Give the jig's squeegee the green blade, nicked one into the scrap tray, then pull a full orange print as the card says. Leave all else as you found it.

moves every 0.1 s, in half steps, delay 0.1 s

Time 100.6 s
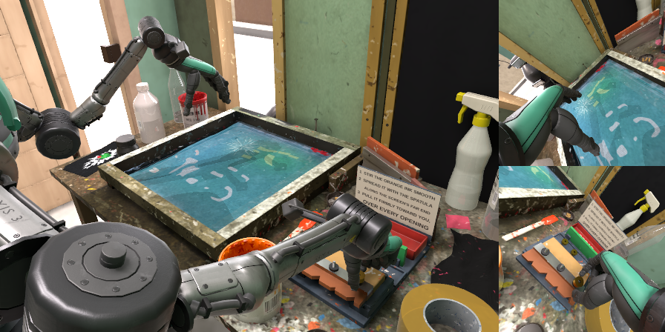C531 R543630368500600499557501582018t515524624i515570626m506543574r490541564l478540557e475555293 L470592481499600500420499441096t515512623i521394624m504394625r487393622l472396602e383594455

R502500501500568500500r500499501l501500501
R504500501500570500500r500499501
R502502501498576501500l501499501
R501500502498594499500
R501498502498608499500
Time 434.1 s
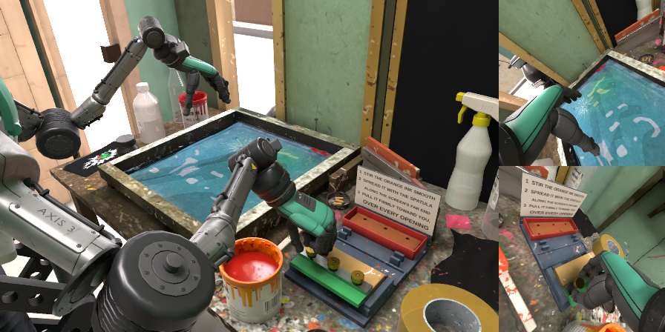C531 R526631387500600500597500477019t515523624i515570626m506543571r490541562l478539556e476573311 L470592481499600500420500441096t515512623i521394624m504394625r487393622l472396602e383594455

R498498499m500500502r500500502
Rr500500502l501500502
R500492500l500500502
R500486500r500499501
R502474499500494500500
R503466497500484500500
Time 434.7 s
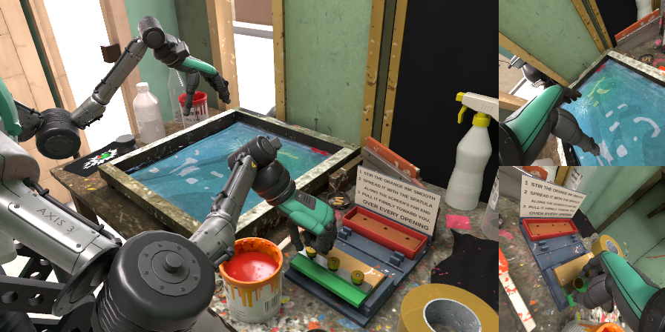C531 R526630387500600500597500477018t515523624i515570626m506543574r490541566l479539559e477572311 L470592481499600500420499441096t515512623i521394624m504394625r487393622l472396602e383594455

R507460492501466498500
R510460486501448498500
R513460483502436501500
R513460483502432501500
R513466485502442501500
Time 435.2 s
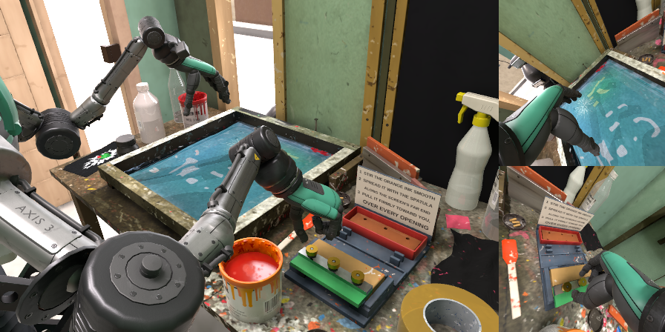C531 R528620385500600500599500511018t515523624i515570626m506543574r490540566l478539559e476563301 L470592481499600500420499441096t515512623i521394624m504394625r487393622l472396602e383594455

R509476490500458500500
R506486495500478500500
R502494499
R500498500502498501500
hold
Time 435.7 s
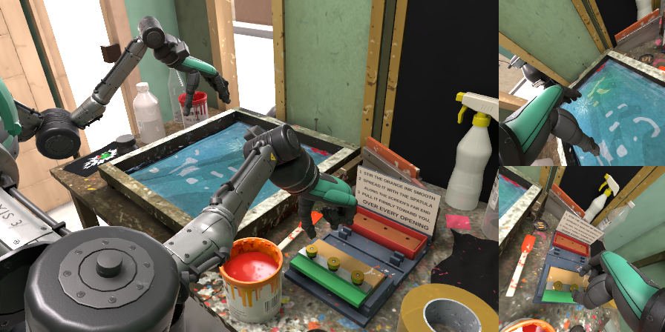C531 R530615382500600500591500542018t515523624i515570626m506543574r490540566l478539559e475556293 L470592481499600500420499441096t515512623i521394624m504394625r487393622l472396602e383594455

hold
hold
Lm500503500
Li498500500m500520498r500513502l500503502
Li496500500m500547483r501546492l502524507
Li495500500m502555459r502561468l506556494
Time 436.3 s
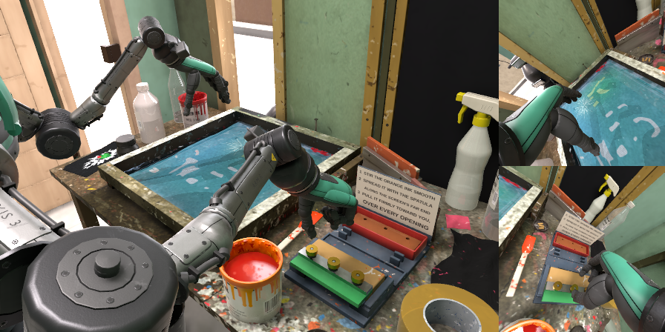C531 R530615382500600501590500543018t515523624i515570626m506543574r490540566l478539559e475556293 L470592481499600500420500441096t515512623i521394624m504401625r487396622l472396603e383594455

Lm502538455r502548450l507560465
R500500500 Li498500500m502514468r502520459l504536454
Ll501508468
Ll500499486
Lt500499500i500501500r500500494l501499494
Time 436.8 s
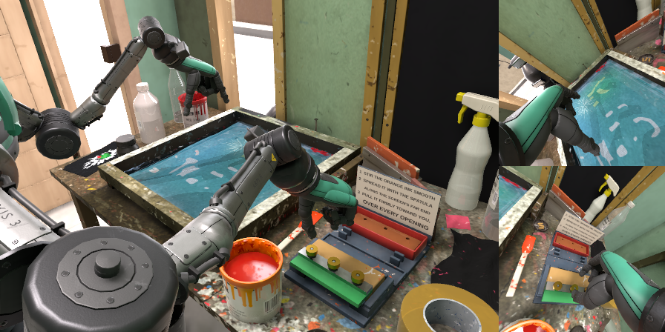C531 R530615382500600501590500543018t515523624i515570626m506543574r490540566l478539559e475556293 L470592481499600500420500441072t515512623i516395624m506456575r490460572l478462565e383594455

R496496507500496500500 L501502496502504499500t500494502i500507502
R493492517500492500500 L502504492502510499500t500489501i500512501e486500511
R488482534499484502500 L503510484505522497500t500486500i500515497e474500524
R481476551499476504500 L505516476509534497500t500489498i500512494e468504522
R473468569499468504500 L506528464509546497500t500491493i500511487e466510511
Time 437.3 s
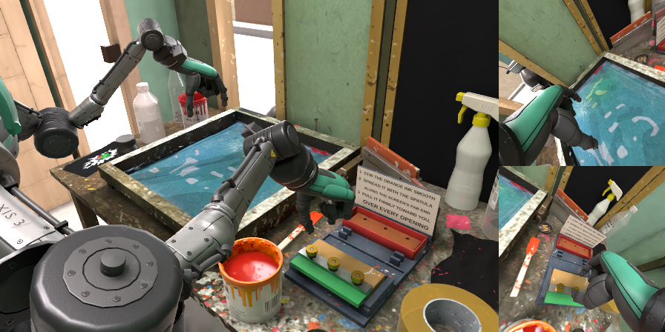C531 R528613386499600500588500548018t515523624i515570626m506543574r490540566l478539559e475557295 L470593479501600502415502447054t515501625i515408625m506456575r490460566l479461559e381594457

R469460583499460504500 L507534454509554498500t500489486i501511485
R468454588499456502500e527508558 L505542447504558499500t501490485i501510489
R465454590502452501500 L502550444499560502500t501490489i501510496
R463454589502450501500 L501552448494554505500t501488495i500506499
R461454589502450499500 L498548456492544506500t501490498i501505500
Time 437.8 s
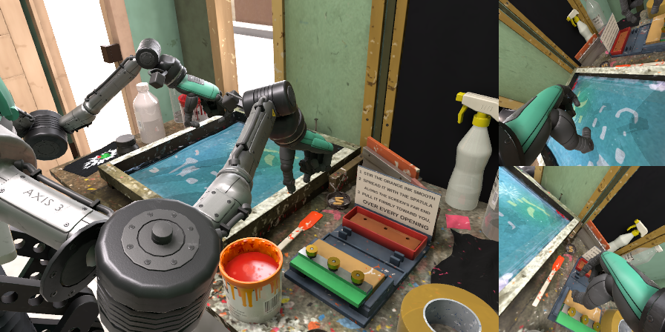C531 R521603407497600499565503576018t515523624i515570626m506543574r490540566l478539559e481560308 L472603467504600507400505492028t516484608i517426608m506456575r490460566l479461559e373596459

R466458580503454497500 L498536466492530506500t500497499i501504500
R470464566504460495500 L499526477492520506500
R478472548503470497500 L500514487t500501500i500502500
R484480533502478499500 L500504494498504501500t500497500
R490490518502488499500 L499500498
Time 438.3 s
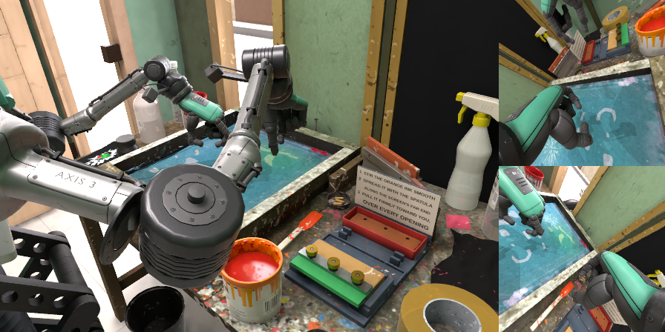C531 R512593426500600499532501595018t515523624i515570626m506543574r490540566l478539559e485561323 L472611459500600501402500518017t517477606i518433608m506456575r490460566l479461559e372597458

Lt500498499i500503499m500500499
Lt500501500i500501500m500501500
Lt500498500i500502499
Lt501499500i500499500
Lm500499500
B500499497
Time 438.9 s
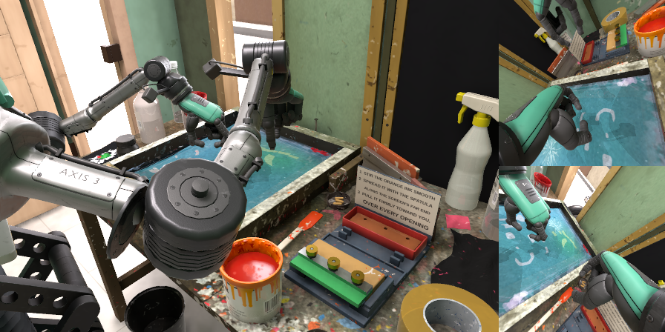C531 R511592428500600500527500596018t515523624i515570626m506543574r490540566l478539559e486561325 L472612459500600500402500519012t517473606i518434607m506457574r490460566l479461559e372597458

B503495487
B507488471
R505500497 B512481454
B514476441
B516473434
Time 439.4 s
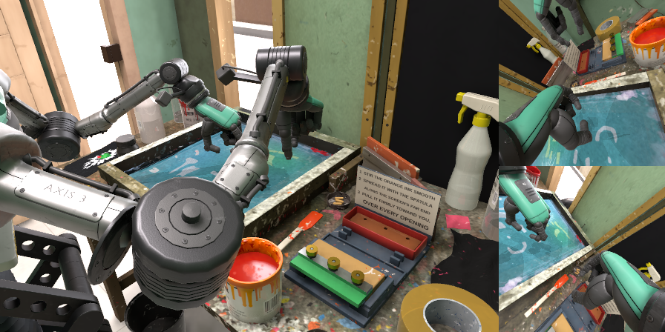C531 R522592413501600500537500593018t515523624i515570626m506543574r490540566l478539559e486561315 L485611447500600500404500528013t518473606i518434607m506456574r490460566l479461559e383597456

B516473433
B514475439
B511480451
B507487468
B504495486
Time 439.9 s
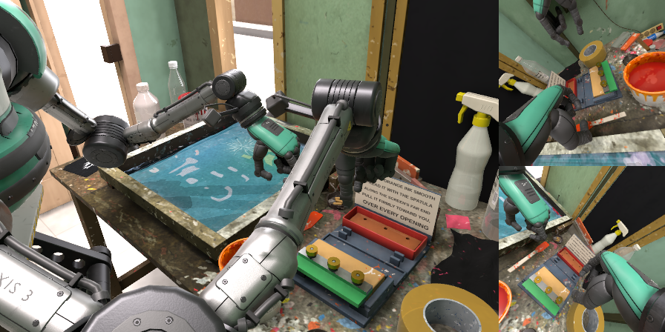C531 R541592374500600501555499583018t515523624i515570626m506543574r490540566l478539559e484561285 L512612415500600500412500548013t518473606i518434607m506456574r490460566l479461559e415597446

hold
hold
hold
hold
hold
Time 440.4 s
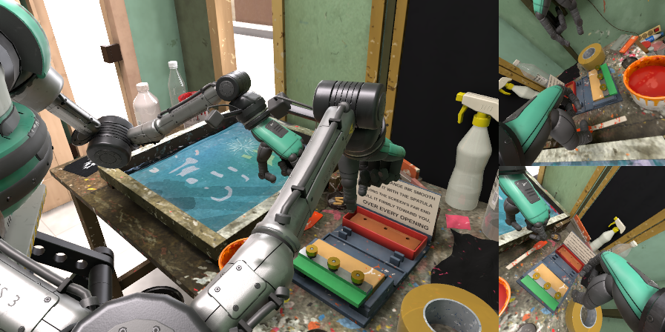C531 R541592372501600500556500583018t515523624i515570626m506543574r490540566l478539559e484561282 L513611414500600500413500549013t518473606i518434607m506456574r490460566l479461559e418597445

R500506500e499516504 L500506500
R499520502e497548512 L499522502e501514517
R499538502e497576516 L499538502499500502500e504526530
R502546501e500584515 L500544500e507536531
R502536499e502574515 L501536498e507536527
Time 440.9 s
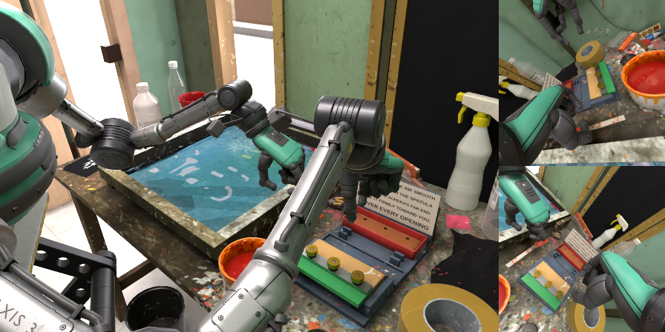C531 R541598372500600500556500583018t515523624i515570626m506543574r490540566l478539559e483569284 L513617414499600500413499549013t518473606i518434607m506456574r490460566l479461559e419599448

R501516498e500554515 L500516500501500498500e505518525
R498498499e497526512 L500498500e503500518
hold
hold
R498502499 L498502499
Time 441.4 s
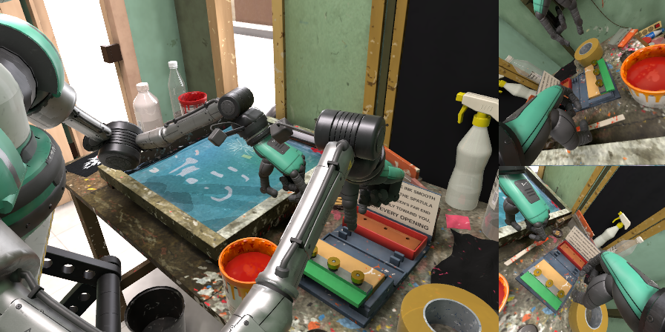C531 R541601372501600500556499583018t515523624i515570626m506543574r490540566l478539559e483581287 L513620413500600500413500549013t518473606i518434607m506456574r490460566l479461559e420603453

hold
L500508500500498500500t499501500i499498500
L499520498500492500500
L497538495500484500500i500499500
L498554491500476500500
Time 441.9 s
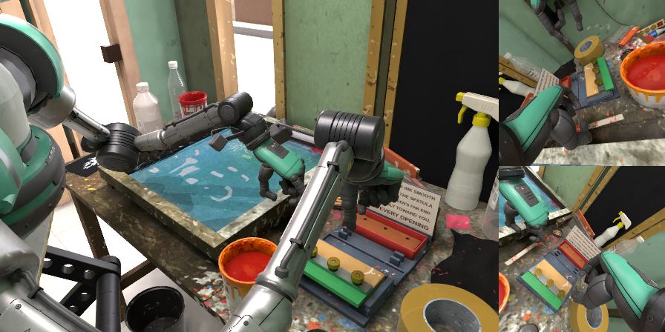C531 R541601372500600500556500583018t515523624i515570626m506543574r490540566l478539559e483581287 L513623413500600500411500545015t517474606i517432607m506456574r490460566l479461559e419604452

L500566494500476500500
L500564494500482500500
L499552498500490500500
L501536498
L500522500
